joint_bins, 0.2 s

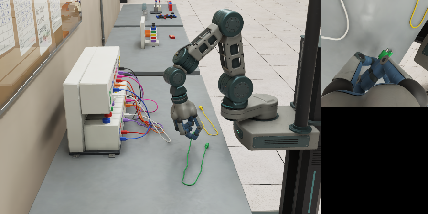R joints -32 18 3 136 -7 54 -130, 390 166 51, -24 1 -97, -84 50 22, 0, tips 0 3 147, -23 0 93, 0 19 155, 16 0 122. Torso joints 575. Base. Camera 564 1698 789, -3 -93 -37, -100 4 -1

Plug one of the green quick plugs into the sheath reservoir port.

126 130 115 135 131 125 132 0 128 128 128 128 128 128 128 128 128 128 128 128 128 128 128 128
